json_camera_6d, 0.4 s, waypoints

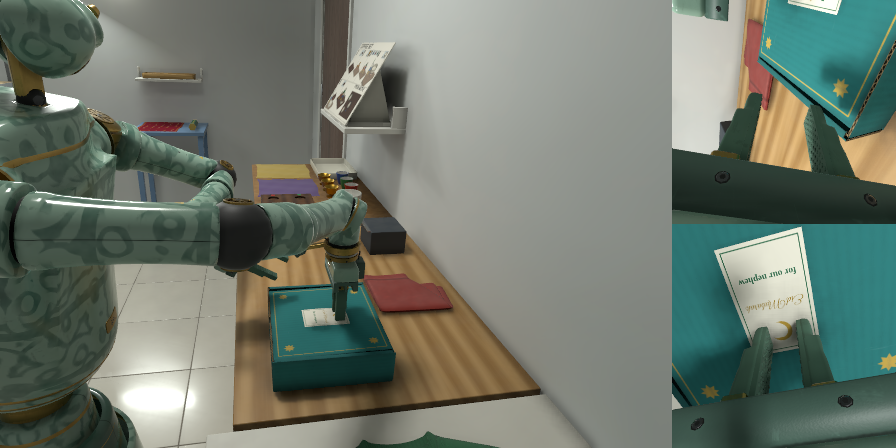R 5 175 899, -4 93 36, -17 -36 92, 22. L -127 91 954, 83 44 35, -53 81 24, 38. Base. Camera 572, 4 -93 -37
{"right": {"position": [0.005, 0.175, 0.899], "rotation": [-0.984, 0.023, -0.177, -0.173, -0.363, 0.915], "gripper": 0.022}, "left": {"position": [-0.127, 0.091, 0.954], "rotation": [0.181, 0.388, -0.904, -0.531, 0.812, 0.243], "gripper": 0.038}, "base": [0.000, 0.000, 0.000]}

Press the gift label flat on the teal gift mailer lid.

{"right": {"position": [0.006, 0.177, 0.900], "rotation": [-0.984, 0.031, -0.174, -0.173, -0.363, 0.916], "gripper": 0.023}, "left": {"position": [-0.129, 0.058, 0.999], "rotation": [0.178, 0.384, -0.906, -0.616, 0.761, 0.201], "gripper": 0.047}, "base": [0.000, 0.000, 0.000]}
